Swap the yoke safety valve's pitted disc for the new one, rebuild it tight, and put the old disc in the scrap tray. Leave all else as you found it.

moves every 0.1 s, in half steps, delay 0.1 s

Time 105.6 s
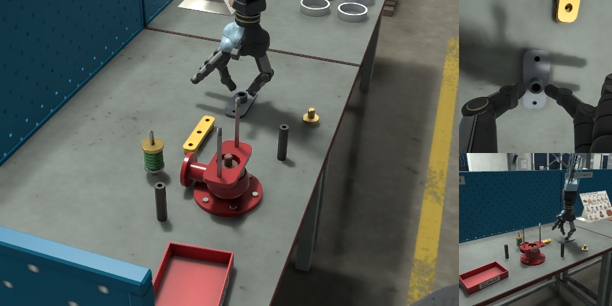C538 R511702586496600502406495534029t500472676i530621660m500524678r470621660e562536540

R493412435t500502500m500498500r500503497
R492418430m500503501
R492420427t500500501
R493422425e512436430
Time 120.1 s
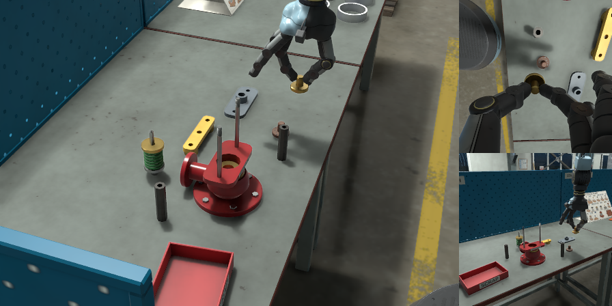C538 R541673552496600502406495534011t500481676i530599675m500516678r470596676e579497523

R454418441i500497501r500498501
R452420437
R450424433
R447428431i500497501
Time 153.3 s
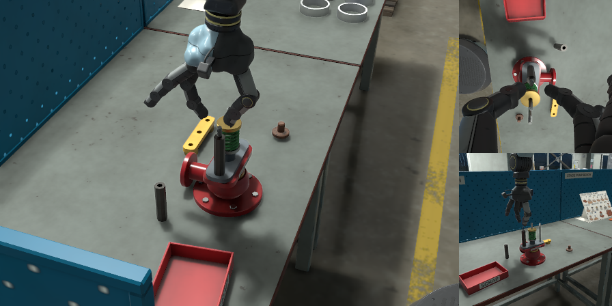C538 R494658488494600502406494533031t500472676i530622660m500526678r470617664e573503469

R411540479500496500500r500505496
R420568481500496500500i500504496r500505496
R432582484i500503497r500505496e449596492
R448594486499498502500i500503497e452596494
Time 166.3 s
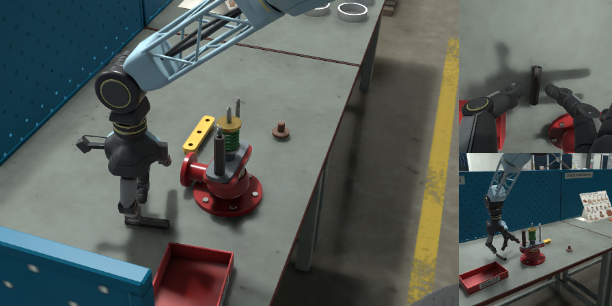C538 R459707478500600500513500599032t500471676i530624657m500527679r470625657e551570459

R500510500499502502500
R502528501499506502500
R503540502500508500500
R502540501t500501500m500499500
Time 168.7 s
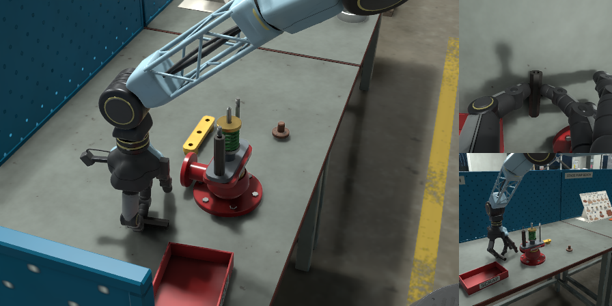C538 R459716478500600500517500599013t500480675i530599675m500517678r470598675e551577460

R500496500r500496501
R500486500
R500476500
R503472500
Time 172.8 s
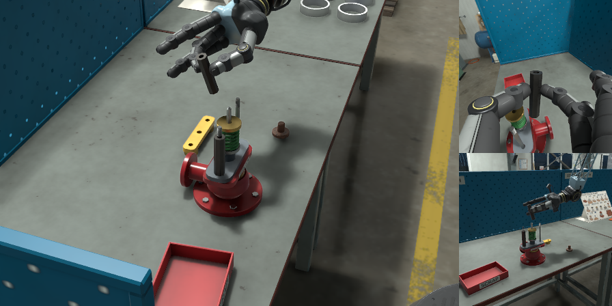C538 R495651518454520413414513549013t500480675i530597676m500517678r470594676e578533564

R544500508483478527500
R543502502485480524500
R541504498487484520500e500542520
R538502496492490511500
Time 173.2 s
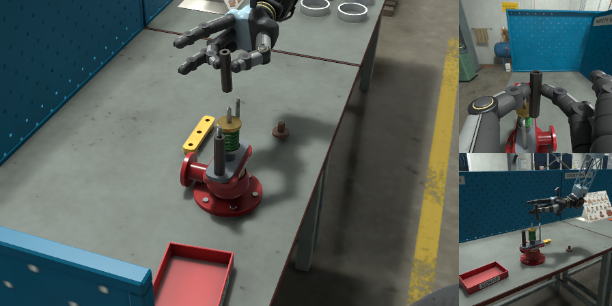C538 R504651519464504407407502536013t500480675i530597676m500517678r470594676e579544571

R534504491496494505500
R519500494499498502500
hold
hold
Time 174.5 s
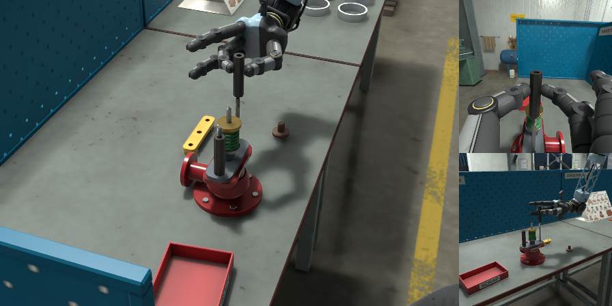C538 R508653517466498406406501534013t500480675i530597676m500517678r470594676e579548573

R500508500
R500508500
R500508500i500499500
R500508500
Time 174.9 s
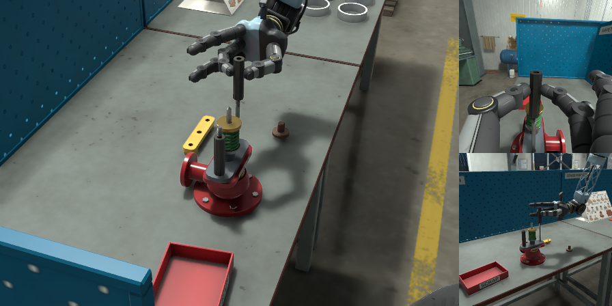C538 R508654517466498406406501534013t500480675i530596676m500517678r470594676e578550573

R500510500
R503512500
R503508500
hold
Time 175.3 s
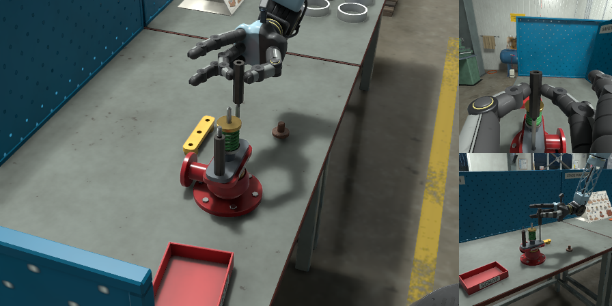C538 R508657517466498406406501534013t500480675i530595676m500517678r470594676e578552573

R500500500
hold
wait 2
R500516500
R500534500
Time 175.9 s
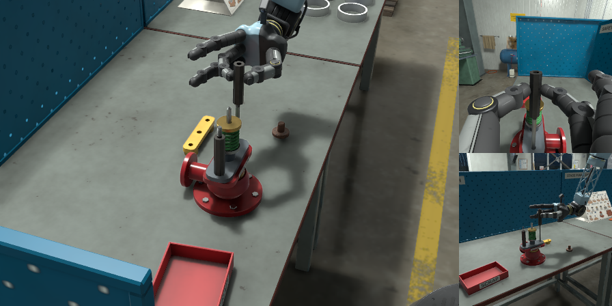C538 R508657517466498406406501534013t500480675i530595676m500517678r470594676e578553574

R500550500e488546499
R500554500e488552499
R501554498e490554500
R501554498e493550500
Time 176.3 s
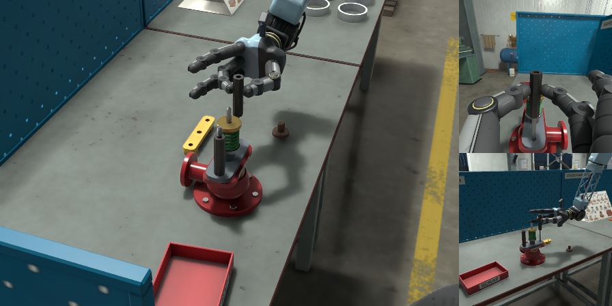C538 R508667517467498406406501533013t500480675i530595676m500517678r470594676e576563574

R500554500
R500554500
R500542500
R503530500
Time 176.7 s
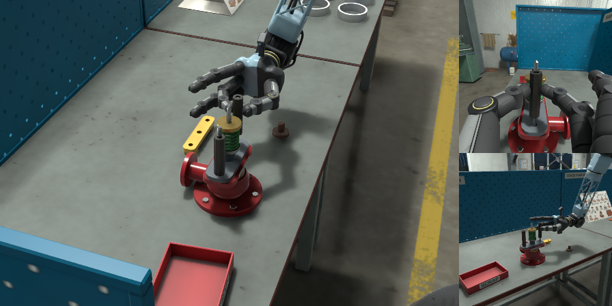C538 R508678517467498406406501533013t500480675i530595676m500517678r470594676e575573574

R500514500
hold
hold
hold
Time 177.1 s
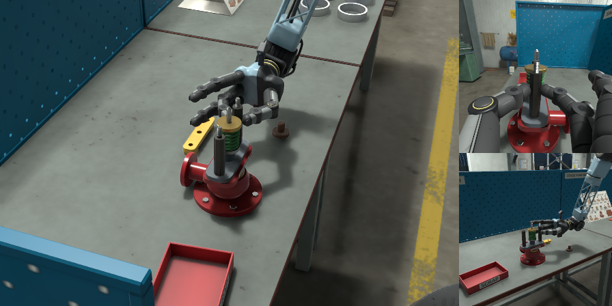C538 R508681517466498406406501534013t500481675i530595676m500517678r470594676e575575574

R500500500
R500504500
R500506500
R500506500
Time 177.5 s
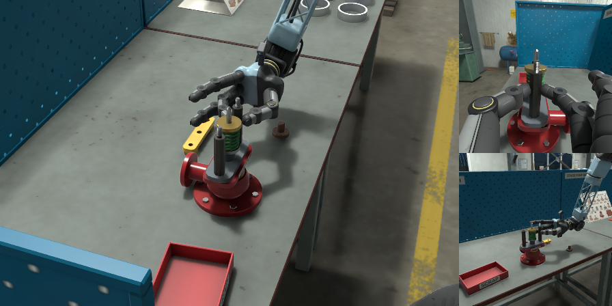C538 R508682517466498406406501534013t500481675i530595676m500517678r470594676e575576574

R500504500
R500504500
R502506501
R500498500
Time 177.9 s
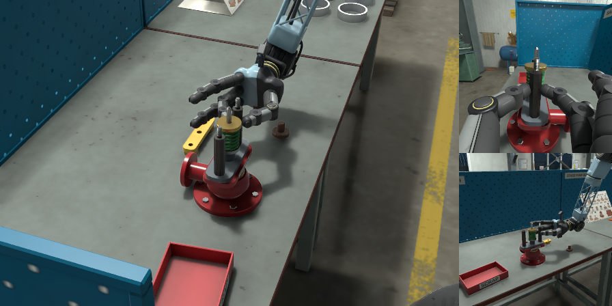C538 R508682517466498406406501534013t500481675i530595676m500517678r470594676e575577574

R500498500
hold
hold
hold
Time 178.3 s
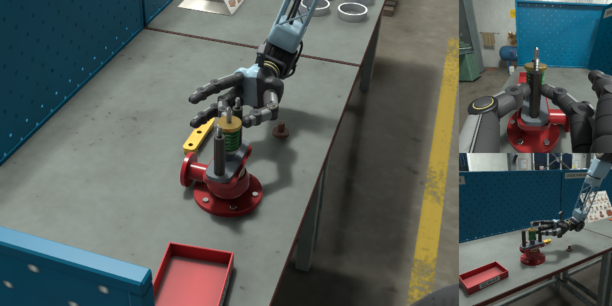C538 R508682517466498406406501534013t500481675i530595676m500517678r470594676e575576574

hold
Rt500512496m500479491
Rt500501500m500499500
Rt500499500m500501500
hold
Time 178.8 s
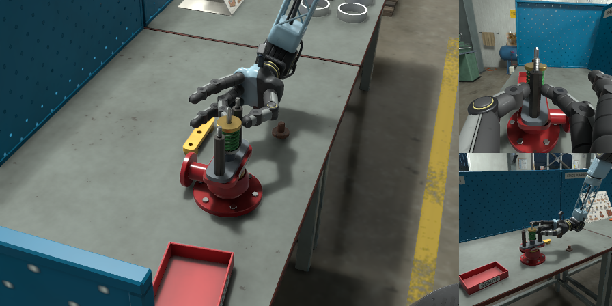C538 R508682517466498406406501534017t500479675i530595676m500519678r470594676e575576574

R501500498t500499499m500500499
Rt500499500i500502499r500502499
Rt500495500i500505497m500505500r500506498
R500500500t500489501i500516492m500510500r500517491
Rt500487501i500517490m500513500r500520489
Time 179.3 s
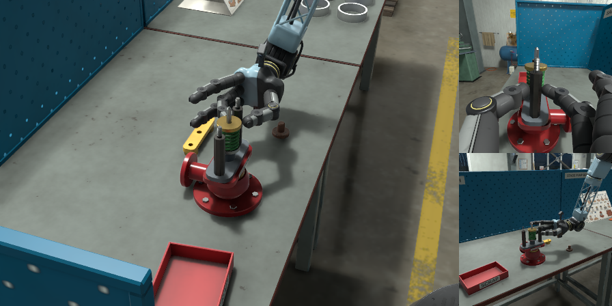C538 R508682517466498406406501534022t500476675i530598675m500522678r470598674e575576574

Rt500492501i500520487m500508500r500519488
Ri500515489m500503500r500514490
Rt500499500i500511492r500509492
Ri500506495r500506495
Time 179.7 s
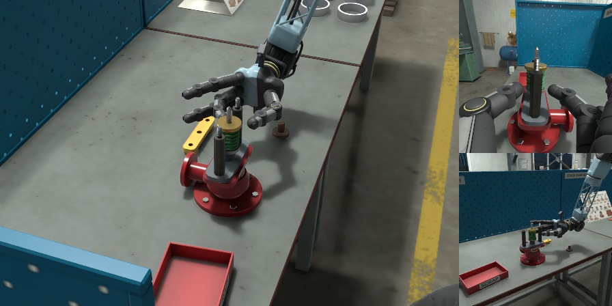C538 R508682517466498406406501534041t500467676i530620661m500531678r470620661e575576574

hold
R503500510i500501499r500502498
R507500525i500504496
R509500539507500500500
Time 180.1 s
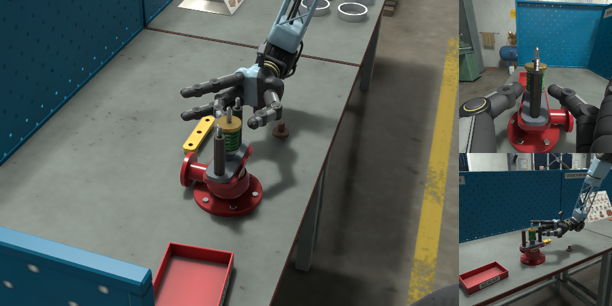C538 R508682518466498406406501534041t500467676i530621660m500531678r470624658e576576575

R509498542519500494500i500504496
R505496541529500491500i500504496
R500496537534500488500i500503497
R495498536536500489500e485420469
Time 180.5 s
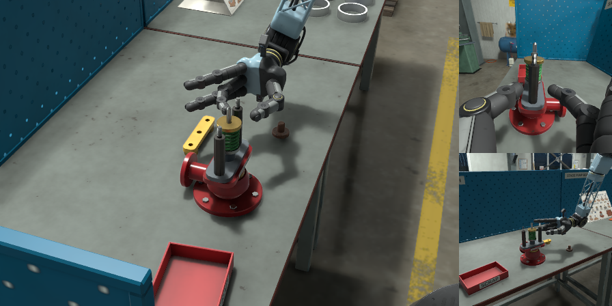C538 R510683527466513407406500534041t500467676i530622660m500531678r470624657e576565574

R491498536536502489500
R488500533536502489500
R486500532537500487500i500503497
R483502530537500487500
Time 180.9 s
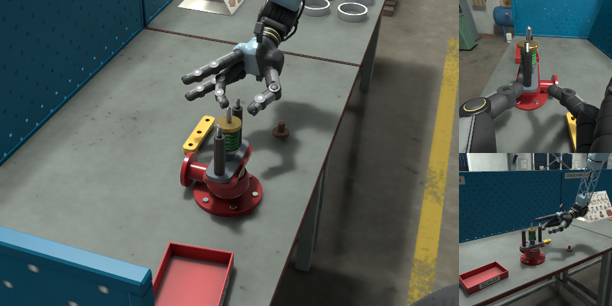C538 R508683534467538413406500535041t500467676i530621660m500531678r470624657e573551567

R481502526536500489500
R479506525536500489500i500503497
R478506523537500487500
R475508521537502487500e472458427
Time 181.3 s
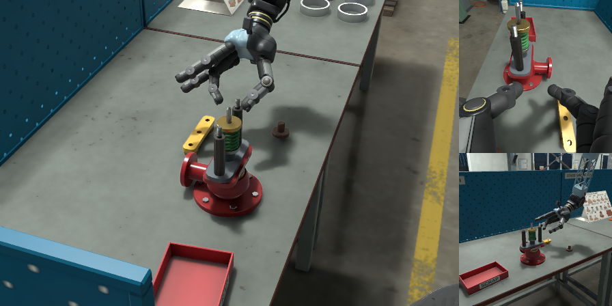C538 R504685540471560426406499535041t500467676i530620661m500531678r470624657e569541557

R474510518538502489500i500503497
R474512515537500490500
R472512514536500489500i500503497
R470516513537500487500i500507494
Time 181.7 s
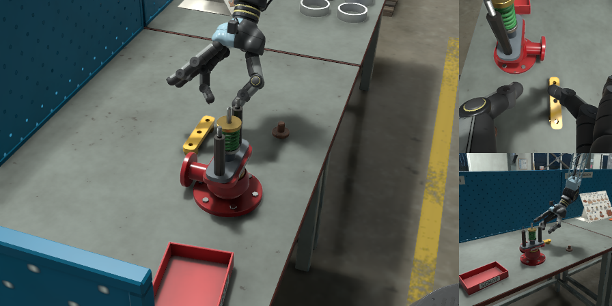C538 R499687545476579443406497535041t500467676i530618663m500531678r470624657e564535542

R470518510537500487500
R471520509538502489500
R474524508537502490500i500503497
R475526507536500489500
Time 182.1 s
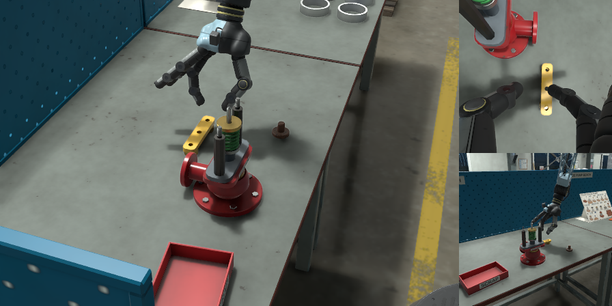C538 R493692548483592465407496535041t500467676i530624657m500531678r470624657e558535525

R475530504537500487500e465532389
R477532501537502487500e467540383
R478532499536500489500e472548387
R484530501529500491500
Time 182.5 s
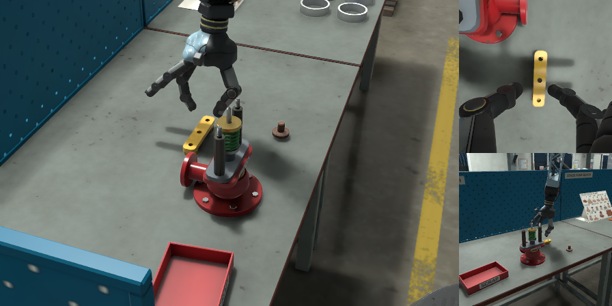C538 R489698549491599489406496535041t500467676i530624657m500531678r470624657e551543505

R486528499522500494500
R493524500512500497500
R497512498506500499500
hold
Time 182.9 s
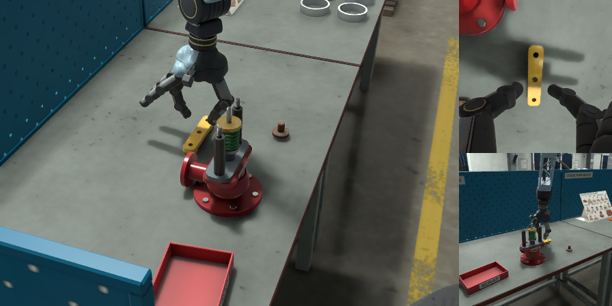C538 R486703550495600501406495534041t500467676i530625657m500531678r470624657e549549496

R502500501
hold
hold
hold
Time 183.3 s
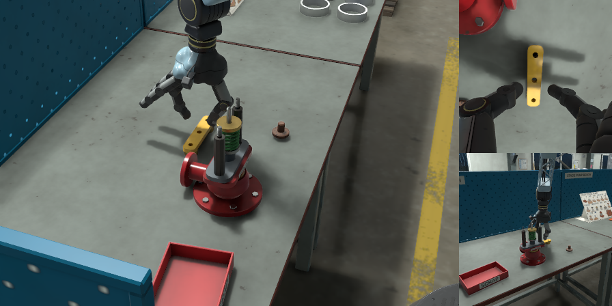C538 R486703550495600502406495534041t500467676i530625657m500531678r470624657e549549496

R502502501
R502504501
hold
hold
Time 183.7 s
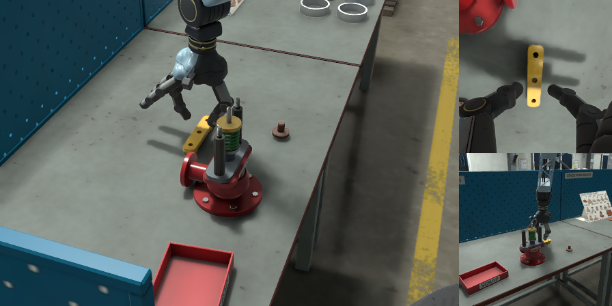C538 R486703550495600502406495534041t500467676i530625657m500531678r470624657e549549496

hold
R500518500
R499538502
R502548501
R499540502t500502500m500498500
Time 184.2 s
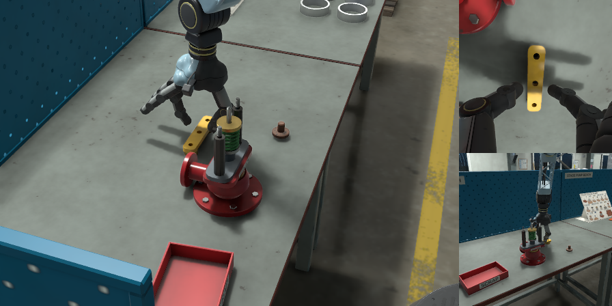C538 R486709550495600502406495534041t500467676i530625657m500531678r470624657e548554497

R501526498t500505500m500495500
R500514500
Rt500505500m500495500
Rt500505500m500495500
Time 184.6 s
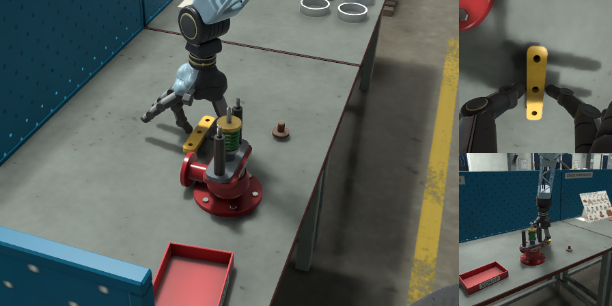C538 R486713550495600502406495534032t500471676i530625657m500526678r470624657e548557498

Rt500505500m500495500
Rt500505500m500495500
Rt500503499i500499501m500494498r500499501
Rt500510496i500494505m500484494r500496504
Rt500516493i500493506m500475489r500493506
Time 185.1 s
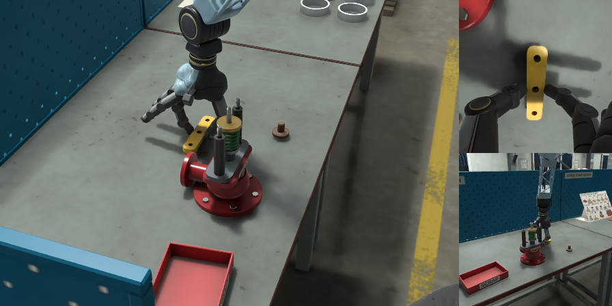C538 R486713550495600502406495534026t500474676i530623658m500523678r470624658e548557498

Rt500517493i500492506m500474489r500492506
Rt500518494i500492506m500473489r500492506
Rt500517494i500492506r500492506
R500496500i500492505r500492505
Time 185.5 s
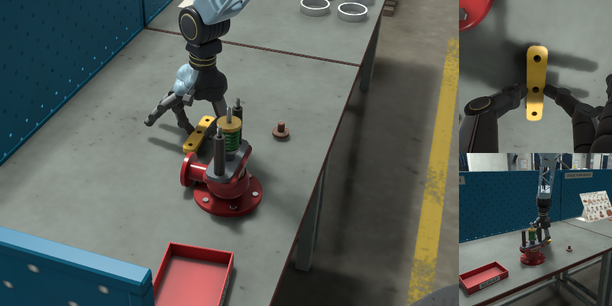C538 R486713550495600502406495534024t500475675i530614666m500523678r470614665e548557498

Ri500492505r500492505
R498496499i500492505r500492505
Ri500492505r500492505
R500496500i500492505r500492505
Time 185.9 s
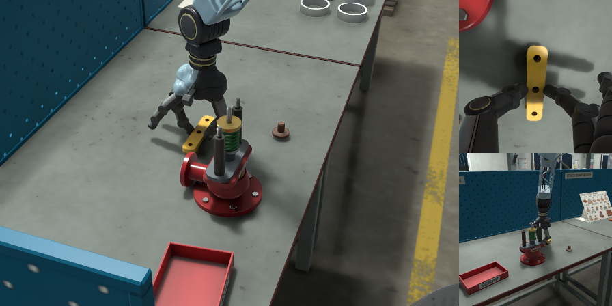C538 R486713550495600502406495534024t500475675i530604672m500523678r470605671e548557498

Ri500492504r500491504
R502484501
R501464498r500495502
R502434494i500497501e511448476
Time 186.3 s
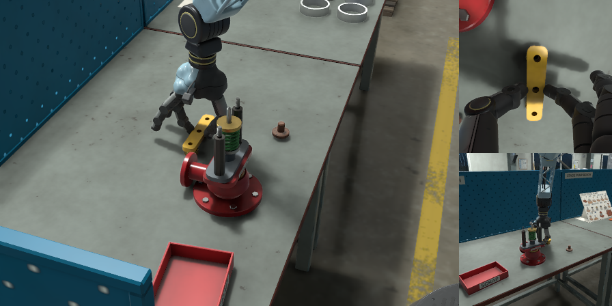C538 R486710550495600502406495534024t500475675i530596676m500523678r470596675e548555498

R507404488
R508388479
R511384471
R517392460
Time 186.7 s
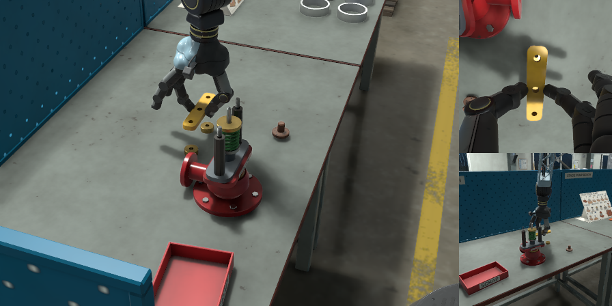C538 R488690546494600502406494534024t500475675i530594676m500523678r470595676e553537492

R520396450e534416443
R525404439
R527410430
R530418423
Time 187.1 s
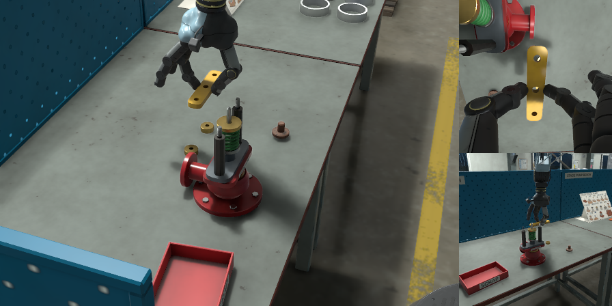C538 R492670534494600502406494534024t500475675i530594676m500523678r470595676e561520480

R532426417
R535440409
R537454406501498498500e548452431
R533476418e537472440
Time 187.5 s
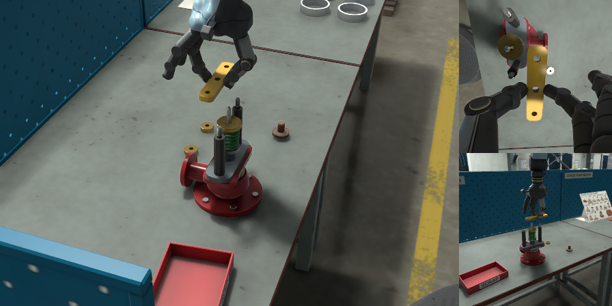C538 R499658516494600502406494534024t500475675i530594676m500523678r470595676e571507467

R522502439e517492460
R512514467498500499500e503504482
hold
hold
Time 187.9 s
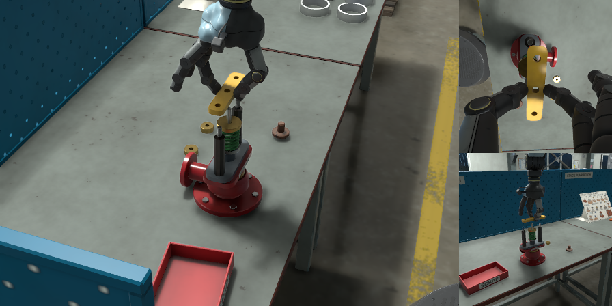C538 R502659508495600502406494534024t500475675i530594676m500523678r470595676e573506462

hold
hold
R500500500
R502500497
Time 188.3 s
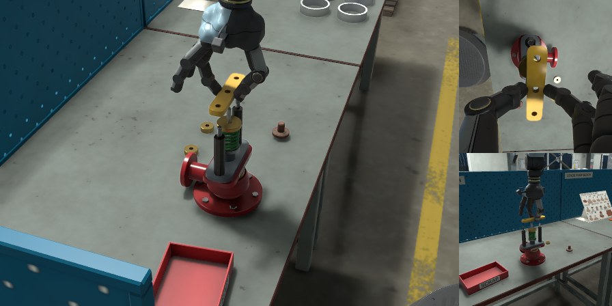C538 R502659508495600502406494533024t500475675i530594676m500523678r470595676e573506462

R505500484
R505502469
R504502468
R502502477
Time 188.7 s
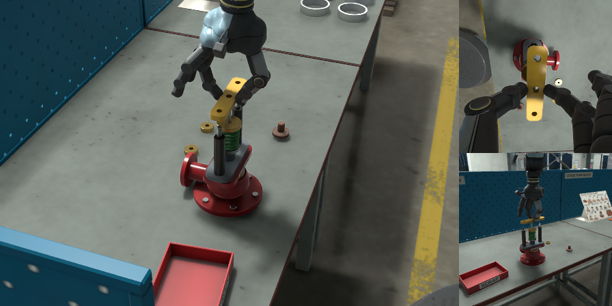C538 R503660503495600502406494533024t500475675i530594676m500523678r470595676e574506459

R500506493
R501512498
R500516500
R500514500
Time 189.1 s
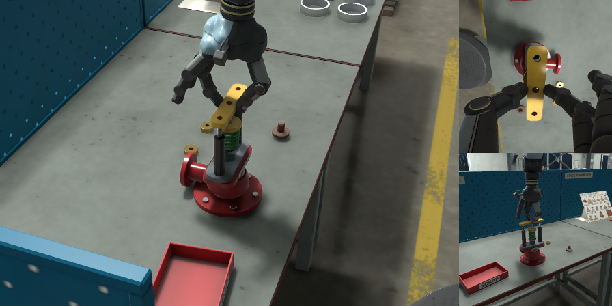C538 R503662502495600502406494533024t500475675i530594676m500523678r470595676e573507459

R502514501
R502512501
R500508500
hold
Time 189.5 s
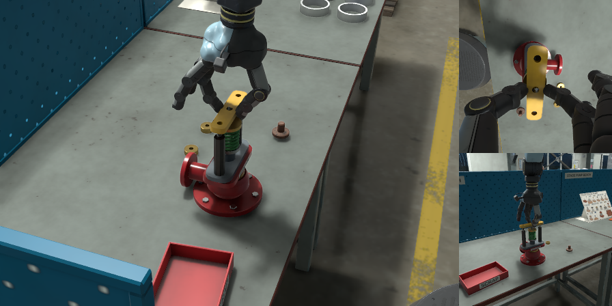C538 R503665502495600502406494534024t500475675i530594676m500523678r470595676e572509460

hold
hold
R502510501
R502520501
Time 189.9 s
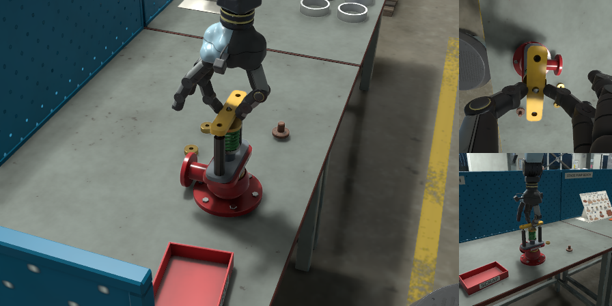C538 R503666502495600502406494534024t500475675i530594676m500523678r470595676e571509460

R502524501
R500518500
hold
R500502500
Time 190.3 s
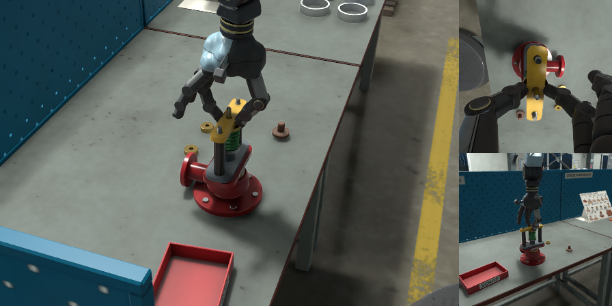C538 R503670502495600502406494533024t500475675i530594676m500523678r470595676e570512461

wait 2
Rt500513495m500479492
Rt500504499m500493498
Rt500499500m500500501
Rm500501500
Rt500499500
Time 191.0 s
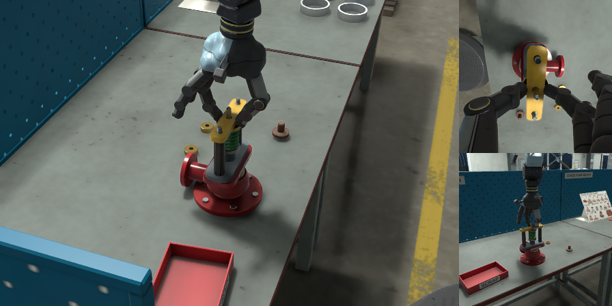C538 R503670502495600502406494533027t500474676i530594676m500524678r470595676e570512461

R502498501m500501500
R502482501t500497500m500503500e508492489
R500460503t500498500i500502499m500502500r500502499
R494436511500504500500t500495500i500507497m500505500r500507497
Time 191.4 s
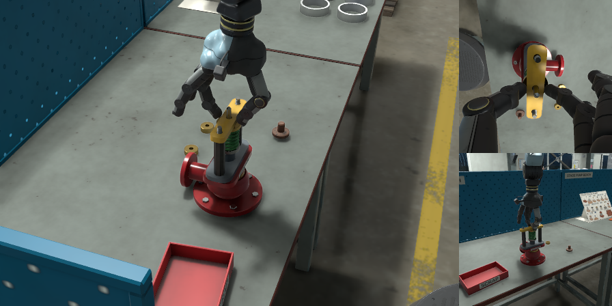C538 R503666502495600502406494533031t500472676i530594676m500526678r470595676e571510459

R485426527498510499500t500495500i500518490m500505500r500516492
R469446552500520497500i500520488r500517490
R454478576498528496500t500497500i500518488r500516490
R450518585498530496500i500513491r500515489e451558536
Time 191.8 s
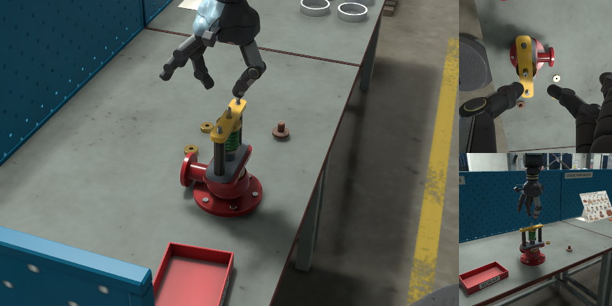C538 R497655511496600502411496545041t500467676i530614665m500531678r470612667e571508462

R450544585498528496500i500509493r500512491e443574540
R459564576498526499500i500506495e442582542
R461574566498524499500
R467586558500520500500r500501499
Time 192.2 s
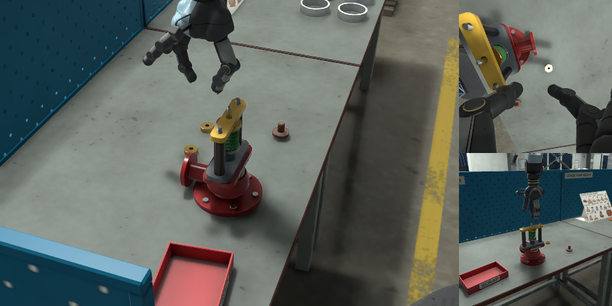C538 R488667527499600501421499561042t500466676i530623658m500531678r470624658e560525471

R472594549500518500500i500501499
R476600539499514502500
R481602533499512502500e468588533
R487604525
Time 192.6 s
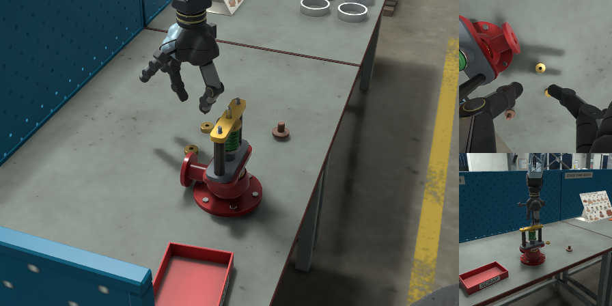C538 R483687536500600500428500570042t500466676i530624657m500531678r470624657e552543479

R492602514502506501500
R495584506
R498560503
R499530502
